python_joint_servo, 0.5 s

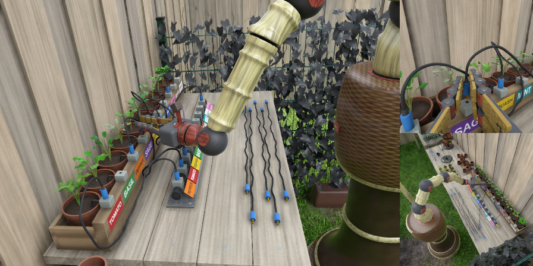R joints -27 48 52 47 -115 71 -30, 836 144 162, 84 -53 -6, -53 -85 2, 12. Torso joints 313. Base. Camera 524 1026 579, 13 -88 -45, -99 -11 -7
arm.servo_j([-0.471, 0.846, 0.906, 0.824, -2.006, 1.240, -0.523])
arm.gripper.move(0.012)
torso.move(0.313)
base.move(0.000, 0.000, 0.000)

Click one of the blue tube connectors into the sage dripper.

arm.servo_j([-0.471, 0.892, 0.897, 0.800, -2.006, 1.243, -0.513])
arm.gripper.move(0.000)
